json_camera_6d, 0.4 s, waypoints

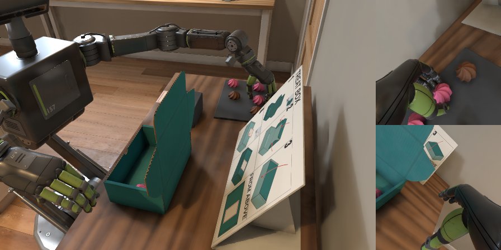R -235 140 569, 25 78 58, 96 -11 -27, 96, tips 15 -12 123, 21 106 124, 4 106 125, -13 107 122, -28 104 102. L 263 -100 1087, 5 79 61, -88 -26 41, 39, tips 15 -18 124, 21 -71 126, 4 -72 125, -12 -67 121, -28 -70 109. Base. Camera 636, -5 -78 -62
{"right": {"position": [-0.235, 0.140, 0.569], "rotation": [0.147, -0.619, 0.771, 0.956, -0.112, -0.272], "gripper": 0.096, "thumb": [0.015, -0.012, 0.123], "index": [0.021, 0.106, 0.124], "middle": [0.004, 0.106, 0.125], "ring": [-0.013, 0.107, 0.122], "little": [-0.028, 0.104, 0.102]}, "left": {"position": [0.263, -0.100, 1.087], "rotation": [-0.481, 0.552, -0.681, -0.875, -0.261, 0.407], "gripper": 0.039, "thumb": [0.015, -0.018, 0.124], "index": [0.021, -0.071, 0.126], "middle": [0.004, -0.072, 0.125], "ring": [-0.012, -0.067, 0.121], "little": [-0.028, -0.070, 0.109]}, "base": [0.000, 0.000, 0.000]}

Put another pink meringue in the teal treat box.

{"right": {"position": [-0.235, 0.140, 0.569], "rotation": [0.147, -0.620, 0.771, 0.956, -0.112, -0.272], "gripper": 0.096, "thumb": [0.015, -0.012, 0.123], "index": [0.021, 0.106, 0.124], "middle": [0.004, 0.106, 0.125], "ring": [-0.013, 0.107, 0.122], "little": [-0.028, 0.104, 0.102]}, "left": {"position": [0.255, -0.131, 1.058], "rotation": [-0.489, 0.550, -0.678, -0.871, -0.267, 0.412], "gripper": 0.024, "thumb": [0.016, -0.023, 0.124], "index": [0.021, -0.069, 0.126], "middle": [0.004, -0.070, 0.125], "ring": [-0.012, -0.066, 0.121], "little": [-0.028, -0.068, 0.109]}, "base": [0.000, 0.000, 0.000]}
